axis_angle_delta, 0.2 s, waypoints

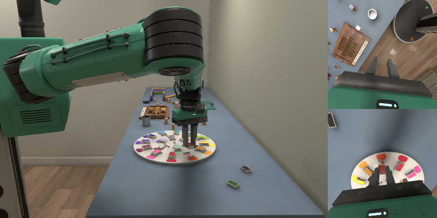R 517 -240 61, 0 0 -100, -100 -7 0, 19. L 395 298 221, -1 0 -100, -100 -8 1, 30. Base. Camera 172 -950 387, 33 91 -25, 94 -34 -1

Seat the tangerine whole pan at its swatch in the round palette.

right position: -0.1 0.1 -1.1; rotation: 0.33 0.38 -0.86 0.4; gripper: 1.3
base: 0.0 0.0 0.0
